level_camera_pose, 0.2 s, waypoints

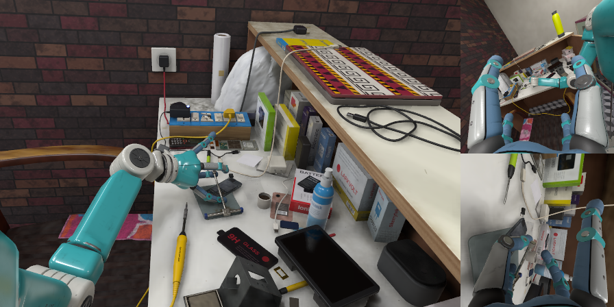R 5 469 709, 79 35 50, 59 -64 -49, 24, tips 0 -19 123, 90 0 114, 0 18 123, -64 0 125. L -568 182 391, 97 7 22, 23 -31 -92, 126, tips 0 73 123, 73 0 123, 0 -73 123, -73 0 123. Camera 528, 3 51 86, 100 -7 0
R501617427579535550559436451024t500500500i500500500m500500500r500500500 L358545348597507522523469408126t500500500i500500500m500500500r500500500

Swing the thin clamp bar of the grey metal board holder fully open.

R502624425578538550561439450008t500507498i505500496m500501500r445500447 L359546348597507522523469408126
